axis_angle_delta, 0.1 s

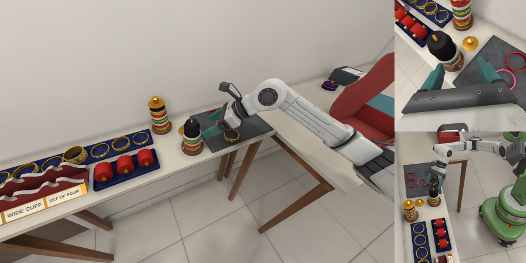R 774 -143 1002, 59 38 -71, 55 -84 0, 78. Base. Camera 504 143 1373, 53 -45 -72, -64 -77 0

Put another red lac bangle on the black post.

position: 2.8 -4.1 -0.9; rotation: 0.00 0.01 -1.00 1.0
base: 0.0 0.0 0.0
